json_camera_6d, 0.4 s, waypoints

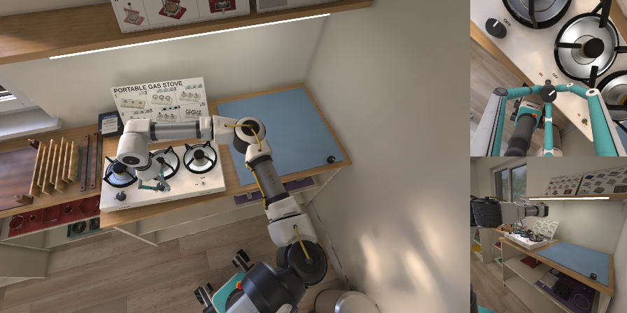R -305 124 904, 0 49 87, 88 -42 23, 28, tips 0 -21 198, 17 10 199, -18 10 199. Base. Head -39 60. Camera 1767, 0 -49 -87
{"arm": {"position": [-0.305, 0.124, 0.904], "rotation": [-0.481, -0.764, 0.429, 0.876, -0.421, 0.234], "gripper": 0.028, "thumb": [0.000, -0.021, 0.198], "index": [0.017, 0.010, 0.199], "middle": [-0.018, 0.010, 0.199]}, "base": [0.000, 0.000, 0.000], "head": [-0.688, 1.051]}

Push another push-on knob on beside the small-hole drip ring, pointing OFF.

{"arm": {"position": [-0.312, 0.134, 0.929], "rotation": [-0.506, -0.748, 0.430, 0.863, -0.439, 0.251], "gripper": 0.014, "thumb": [0.000, -0.001, 0.192], "index": [-0.006, -0.006, 0.189], "middle": [0.006, -0.006, 0.189]}, "base": [0.000, 0.000, 0.000], "head": [-0.687, 1.051]}
